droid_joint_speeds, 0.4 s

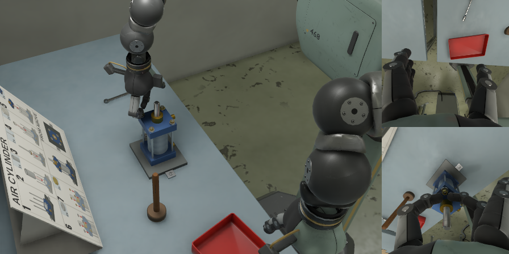R joints 116 31 -124 100 -66 19 -69, 549 -195 167, -1 0 -100, -70 -71 0, 7, tips 0 -13 129, 23 101 131, 0 12 130, -23 102 129. L joints -33 139 32 91 -77 39 -147, 537 401 340, 0 0 -100, 0 -100 0, 126, tips 0 76 145, 23 -74 147, 0 -74 147, -23 -74 147. Torso joints 817. Base. Camera 866 606 996, -35 -60 -72, -88 47 4

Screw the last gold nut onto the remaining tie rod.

[0.03, -0.04, -0.08, 0.00, 0.07, 0.02, -0.67, 0.94, 0.000, 0.000, 0.000, 0.000, 0.000, 0.000, 0.000, 0.000, 0.000, 0.000, 0.000, 0.000, 0.00, 0.00, 0.00, 0.00, 0.00, 0.00, 0.00, 0.00, 0.000, 0.000, 0.000, 0.000, 0.000, 0.000, 0.000, 0.000, 0.000, 0.000, 0.000, 0.000, 0.000, 0.000, 0.000, 0.000]
